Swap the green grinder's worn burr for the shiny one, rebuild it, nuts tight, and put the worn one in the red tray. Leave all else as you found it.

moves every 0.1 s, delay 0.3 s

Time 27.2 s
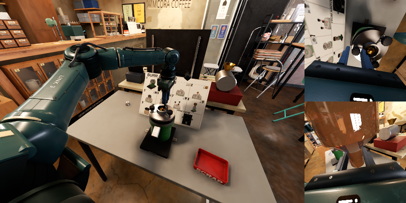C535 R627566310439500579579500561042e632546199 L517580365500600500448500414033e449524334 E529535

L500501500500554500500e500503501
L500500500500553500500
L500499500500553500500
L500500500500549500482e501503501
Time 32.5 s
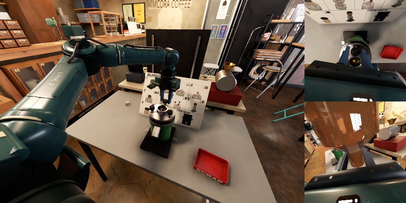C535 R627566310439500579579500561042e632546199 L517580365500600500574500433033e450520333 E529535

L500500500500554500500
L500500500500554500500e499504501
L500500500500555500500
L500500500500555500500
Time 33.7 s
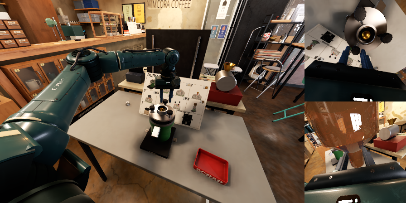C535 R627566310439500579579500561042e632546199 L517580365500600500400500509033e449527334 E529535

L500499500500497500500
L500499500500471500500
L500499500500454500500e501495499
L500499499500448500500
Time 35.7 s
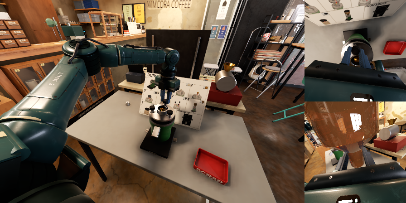C535 R627566310439500579579500561042e632546199 L516580365499600498581500441024e450521333 E529535

L502500504502446500500
L501500504502446501500
L501500504502447501500e504492497
L500500503502447501500e504490496
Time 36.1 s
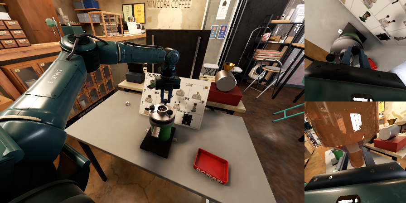C535 R627566310439500579579500561042e632546199 L517580364500600498598500519024e451518332 E529535

L500500503501446501500
L499500503501446500500
L499501502501450500500e503491496
L499501502501469501500
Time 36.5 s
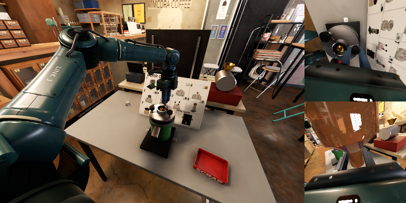C535 R627566310439500579579500561042e631546199 L517580365500600499554501584024e452514331 E529535

L499501501501489501500
hold
hold
L498501501500523500510
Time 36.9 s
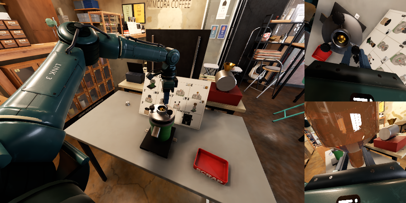C535 R627566310439500579579500561042e631546199 L517580365500600499498501600024e453512329 E529535

L498500501500547500509
L500500501500554500500e497507503
L501500500500554500500
L500500500500555500500
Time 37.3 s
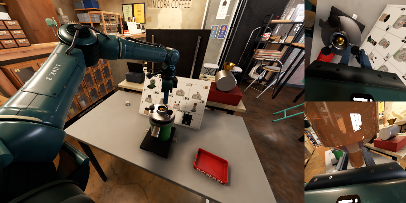C535 R627566310439500579579500561042e631546199 L517580365500600499522501598033e452512330 E529535

L499500500500555500500e497506502
L500500500500554500500
L501499500500554500500
L500500500499555500500e498506502
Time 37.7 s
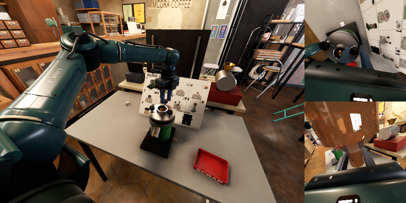C535 R627566310439500579579500561042e632546199 L517580365500600500587500549033e451517331 E529535

L499500500499555500500
L500500500500554500500
L500500500500554500500e499505501
L500500500500554500500
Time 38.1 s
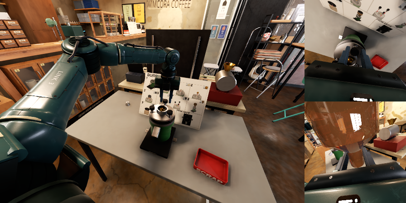C535 R627566310439500579579500561042e632546199 L517580365500600500595500469033e450519332 E529535

L500499500500555500500
L500500500499555500500e499504501
L500501500499554500500
L500500500500554500500
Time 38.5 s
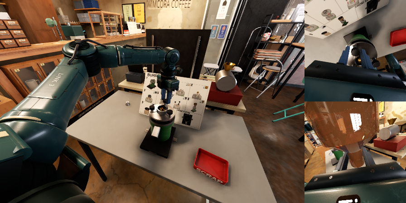C535 R627566310439500579579500561042e631546199 L517580365500600500541500409033e449522333 E529535

L500500500500554500500e499504501
L500500500500555500500
L500499500500555500500
L500500500500554500500e500503501
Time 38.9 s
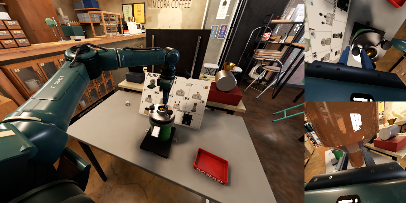C535 R627566310439500579579500561042e632546199 L517580365500600500461500408033e449524334 E529535

L500500500500554500500
L500500500500555500500
L500500500500555500500e498503500
L500500500500554500500
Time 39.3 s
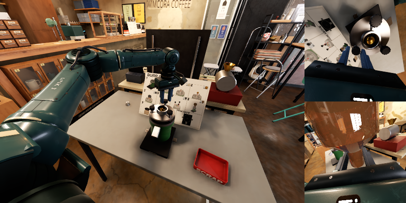C535 R627566310439500579579500561042e632546199 L517580365500600500406500467033e449526334 E529535

L500500500500550500482
L500500500500526500500
L500500500500497500500
L500500500500471500500e500496499
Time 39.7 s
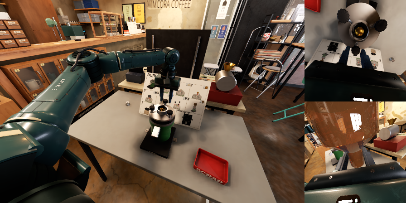C535 R627566310439500579579500561042e632546199 L517580365500600500412500547033e449528335 E529535

L500500500500454500500
L500500499500448500500e501494499
L501500499500447500500
L501500499500446500500
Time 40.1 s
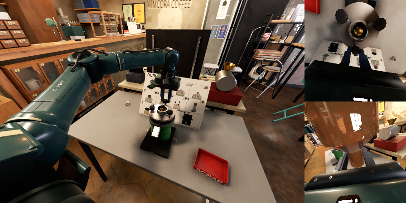C535 R627566310439500579579500561042e632546199 L517580365500600500406500533024e449528335 E529535

L501500499500446500500e501496499
L502500499500447500500
L502500499501447500500e502495499
L503500500501447500500
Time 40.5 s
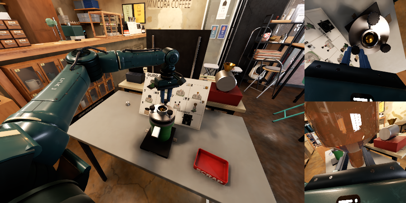C535 R627566310439500579579500561042e632546199 L516580365500600500411500454024e449527334 E529535

L503500500500447499500e501493498
L504500501501447499500
L504500501501446499500
L504500502501446499500e501494498
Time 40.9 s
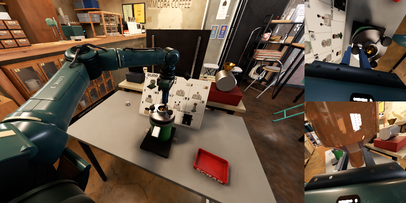C535 R627566310439500579579500561042e632546199 L516580365499600500472499404024e449525334 E529535

L504500502502447499500e501493498
L504500503502446499500e501494498
L503500503502446499500e501493498
L503500503502447499500
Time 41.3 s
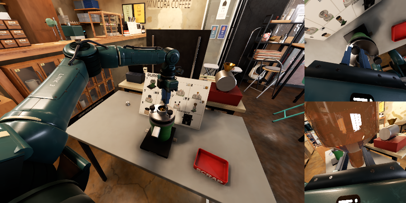C535 R627566310439500579579500561042e632546199 L516580365499600499551499414024e450522333 E529535

L503500504502447500500
L502500504502446500500e503492497
L502500504502446500500e503489496
L501501504502446501500
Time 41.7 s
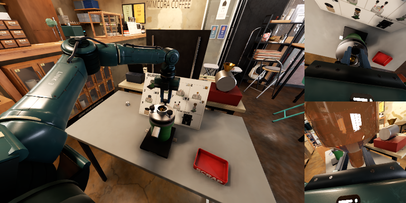C535 R627566310439500579579500561042e632546199 L517580364500600498598500478024e450520333 E529535

L501501504502446501500
L500501504501447501500e504492497
L500501503501447501500e504491496
L499501503501446501500
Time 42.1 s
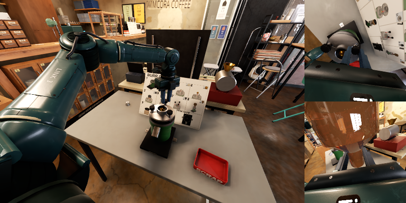C535 R627566310439500579579500561042e632546199 L517580365500600499582500557024e451516332 E529535

L499501502501450501500
L499501502501469501500e503494497
L499501501501489501500
hold
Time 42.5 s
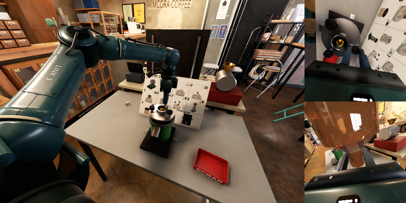C535 R627566310439500579579500561042e631546199 L517579365501600499516501599024e452513330 E529535

hold
L498501501500523500510
L498501501500546500509
L499501501500554500500e497506503
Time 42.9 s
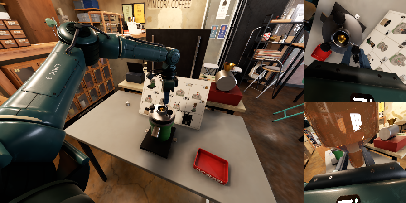C535 R627566310439500579579500561042e631546199 L517579365500600500498500600024e453512329 E529535

L501499500500555500500
L501499500500555500500
L500500501500555500500e497507502
L500500500500554500500
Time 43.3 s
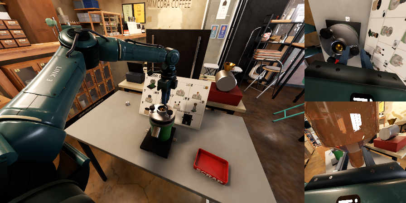C535 R627566310439500579579500561042e632546199 L517580365500600500559500581033e452515330 E529535

L500499499499554500500
L499500500499555500500e498506502
L499501501500555500500
L500500500500554500500
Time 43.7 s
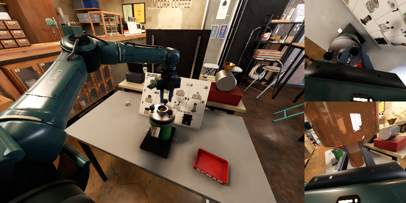C535 R627566310439500579579500561042e632546199 L517580365500600500599500510033e451518332 E529535

L500500500499554500500e499505501
L500500500500555500500
L500499500500555500500
L500500500500554500500e499504501
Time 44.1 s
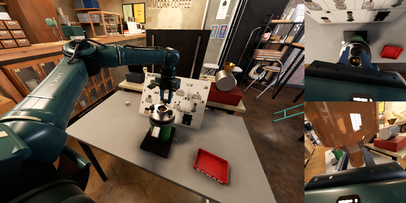C535 R627566310439500579579500561042e632546199 L517580365500600500575500433033e450521333 E529535

L500500500500554500500
L500500500500555500500
L500500500499555500500e500504501
L500500500500554500500
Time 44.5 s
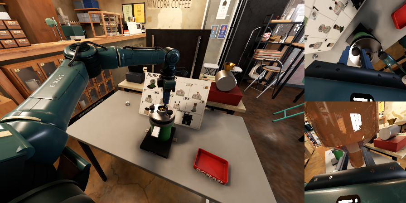C535 R627566310439500579579500561042e632546199 L517580365500600500501500400033e449523333 E529535

L501499500500554500500
L500500500500554500500e500503501
L500501500500555500500
L499500500500555500500
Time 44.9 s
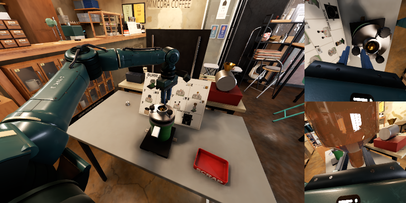C535 R627566310439500579579500561042e631546199 L517579365500600500427500432033e449525334 E529535

L499500500500554500500e500503501
L500500500500554500500
L500500500500550500482
L500500500
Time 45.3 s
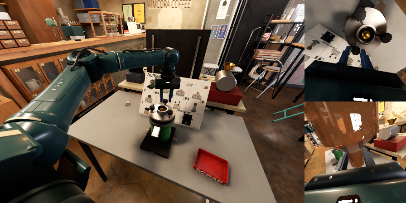C535 R627566310439500579579500561042e632546199 L517580365500600500400500509033e449527334 E529535

L500499500500497500500
L500499500500471500500e500495499
L500499500500454500500
L500499500500448500500
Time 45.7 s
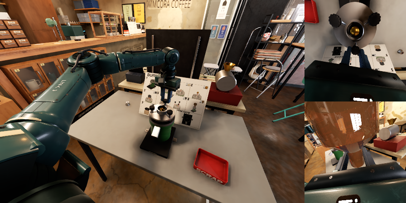C535 R627566310439500579579500561042e631546199 L517580365500600500418500558024e449529335 E529535

L501499499500447500500e502495499
L501499499501446500500
L501498499501447500500e501495499
L502498499500447500500
